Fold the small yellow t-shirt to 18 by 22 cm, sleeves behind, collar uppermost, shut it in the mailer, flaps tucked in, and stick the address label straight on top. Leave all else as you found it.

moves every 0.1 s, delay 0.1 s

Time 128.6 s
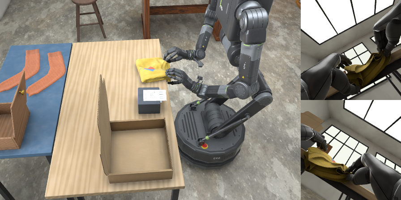C547 R529773586412538472464407488000t514537626i522552626m501551627r488547621l473549609e606739665 L530776552403517518517599497072t515497625i521410625m504410625r488409622l472408608e620745497

hold
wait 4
L499501500t500505500i500495501m500495500r500495500l500496498
Lt500510500i500490501m500490500r500490500l500492496
L499501500t500513499i500490500m500487500r500490500l500490495
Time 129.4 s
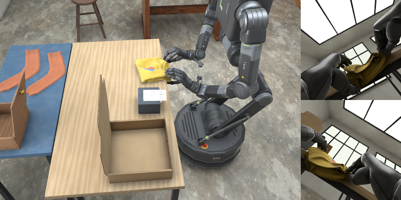C547 R529773586412538472464407488000t514537626i522552626m501551627r488547621l473549609e606739665 L530777552403517518517598497078t515499625i521406626m504407625r488406622l472407608e620745497

L499501500i500493499r500491500
L499501500i500496499
L499501500l499496498
hold
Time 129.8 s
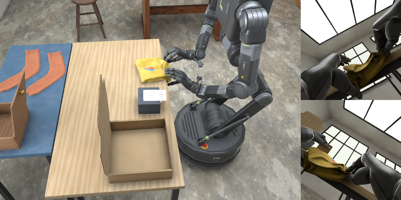C547 R529773586412538472464407488000t514537626i522552626m501551627r488547621l473549609e606739665 L530777553403517518517599497096t515510624i521396625m504396625r487396622l473400605e620745497

L499501500
hold
hold
L498500500
